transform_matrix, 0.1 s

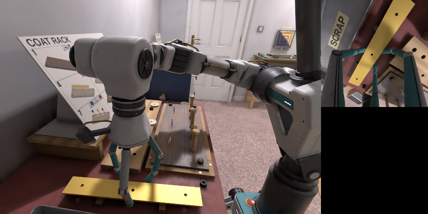R 607 226 20, 0 0 -100, -7 -100 0, 50, tips 0 -35 199, 24 17 198, -24 17 198. Base. Camera 551 505 362, 0 -91 -42, -100 -1 3
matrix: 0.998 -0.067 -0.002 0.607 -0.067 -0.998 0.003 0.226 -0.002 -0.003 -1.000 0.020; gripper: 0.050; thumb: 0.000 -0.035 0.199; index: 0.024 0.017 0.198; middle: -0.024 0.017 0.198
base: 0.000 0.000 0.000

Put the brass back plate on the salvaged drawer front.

matrix: 0.998 -0.067 -0.002 0.607 -0.067 -0.998 0.005 0.226 -0.002 -0.005 -1.000 0.025; gripper: 0.035; thumb: 0.000 -0.026 0.197; index: 0.020 0.012 0.197; middle: -0.020 0.011 0.197
